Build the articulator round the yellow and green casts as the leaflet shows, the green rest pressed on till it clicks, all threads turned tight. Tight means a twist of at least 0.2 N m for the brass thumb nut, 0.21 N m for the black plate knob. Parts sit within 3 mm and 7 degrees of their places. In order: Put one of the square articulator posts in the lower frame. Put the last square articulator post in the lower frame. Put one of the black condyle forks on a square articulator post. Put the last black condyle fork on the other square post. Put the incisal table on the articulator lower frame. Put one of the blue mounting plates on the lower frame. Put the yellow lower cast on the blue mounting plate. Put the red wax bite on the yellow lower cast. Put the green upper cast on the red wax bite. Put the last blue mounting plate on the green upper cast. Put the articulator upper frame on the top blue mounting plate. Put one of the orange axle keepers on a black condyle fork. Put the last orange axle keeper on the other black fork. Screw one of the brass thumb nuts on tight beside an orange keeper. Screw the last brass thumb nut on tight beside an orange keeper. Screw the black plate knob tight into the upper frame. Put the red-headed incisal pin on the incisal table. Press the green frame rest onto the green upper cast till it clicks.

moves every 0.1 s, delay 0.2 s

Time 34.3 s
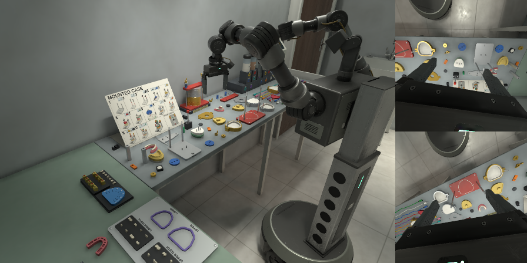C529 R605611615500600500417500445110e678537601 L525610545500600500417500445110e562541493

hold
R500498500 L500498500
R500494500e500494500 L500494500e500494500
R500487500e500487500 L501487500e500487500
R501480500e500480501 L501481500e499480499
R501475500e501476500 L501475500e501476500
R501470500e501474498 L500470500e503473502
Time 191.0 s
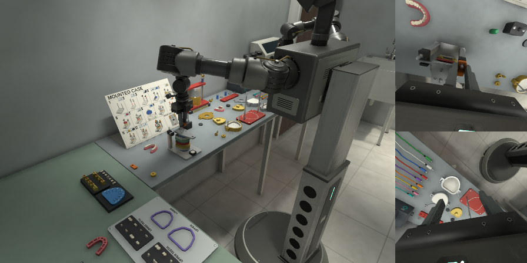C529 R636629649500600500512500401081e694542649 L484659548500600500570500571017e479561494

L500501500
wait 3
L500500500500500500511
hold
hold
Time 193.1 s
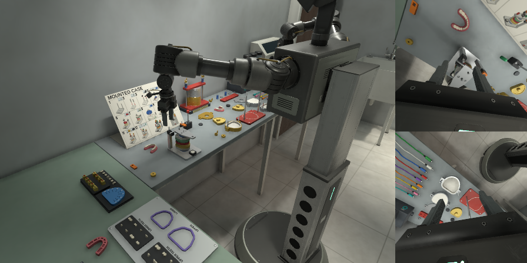C529 R636629649500600500512500401081e694542649 L460648525500600501514499599058e478557471

L452530455499462501500
L453535457499463501500
L454538459500463501500
L460540464500465501500
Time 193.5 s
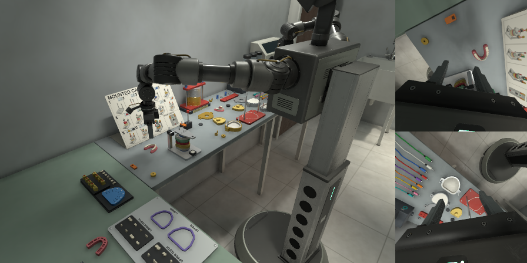C529 R636629649500600500512500401081e694542649 L444657510500600500469500595058e478565466

L468540471500469501500
L479539481500480501500
L487538489
L494531496
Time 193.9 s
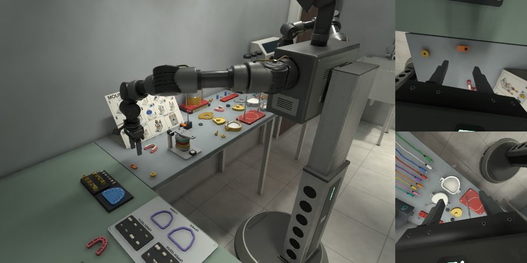C529 R636629649500600500512500401081e694542649 L429671496500600500431500573058e478576470

L498523499
L500512501
L500505501
hold
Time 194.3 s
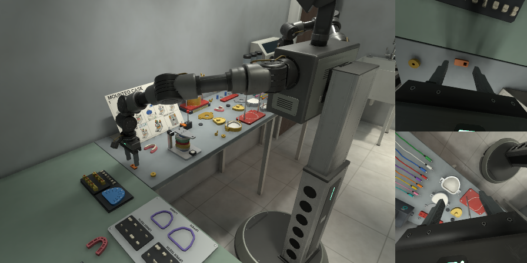C529 R636629649500600500512500401081e694542649 L427682494500600500429500570058e478582474

hold
hold
L500503501500499500500
L500507502500498500500
L500513502500498500500
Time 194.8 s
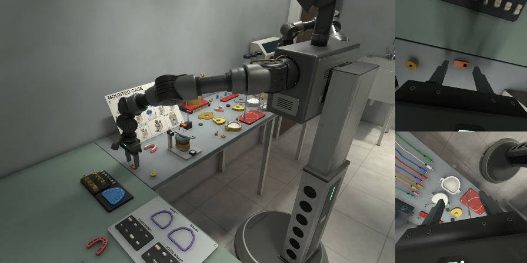C529 R636629649500600500512500401081e694542649 L427683495500600500429500570058e478583474

L500515501
L501512500
hold
hold
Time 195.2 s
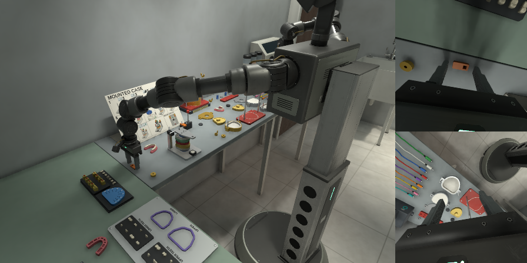C529 R636629649500600500512500401081e694542649 L427688495500600500427500569058e478587476

L500499499500500500460
L500500500500500500460
L500500500500500500460
L500500500500500500460
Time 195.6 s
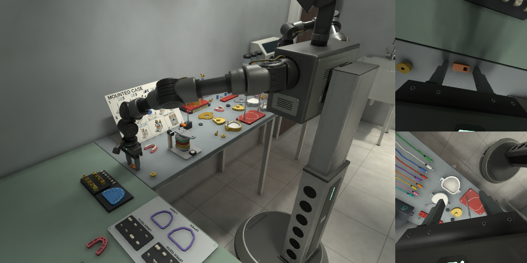C529 R636629649500600500512500401081e694542649 L427688495500600500427500569041e478587476

hold
hold
L500500500
hold
hold
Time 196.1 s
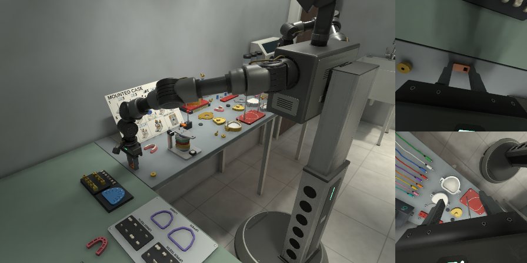C529 R636629649500600500512500401081e694542649 L427688495500600500427500569037e478587476

L500493500
L500484500
L501470501
L505460503e497470485
L512454510e498464482
L522456518e499468481
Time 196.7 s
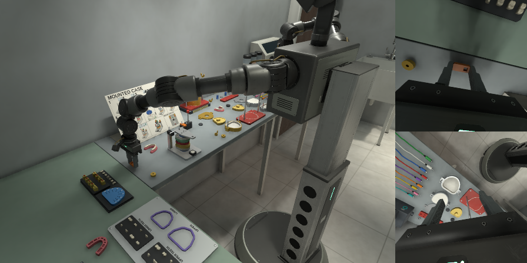C529 R636629649500600500512500401081e694542649 L427681495499600500427500569037e478580472

L535462529e501474482
L544465537
L549469541500501499500
L550470543
